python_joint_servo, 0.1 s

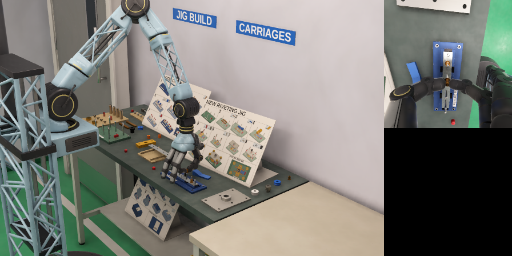R joints 5 42 -39 125 49 29 100, 456 -334 59, -4 -5 -100, -100 3 4, 5, tips 0 -17 157, 30 95 176, 0 11 159, -30 95 176. Torso joints 528. Base. Camera -752 -1840 1011, 59 72 -36, 77 -64 0
arm.servo_j([0.091, 0.741, -0.688, 2.184, 0.858, 0.507, 1.744])
arm.gripper.move(0.005)
arm.move_thumb(0.000, -0.017, 0.157)
arm.move_index(0.030, 0.095, 0.176)
arm.move_middle(0.000, 0.011, 0.159)
arm.move_ring(-0.030, 0.095, 0.176)
torso.move(0.528)
base.move(0.000, 0.000, 0.000)

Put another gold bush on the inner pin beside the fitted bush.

arm.servo_j([0.099, 0.748, -0.676, 2.185, 0.868, 0.498, 1.736])
arm.gripper.move(0.000)
arm.move_thumb(0.000, -0.012, 0.155)
arm.move_middle(0.000, 0.005, 0.156)
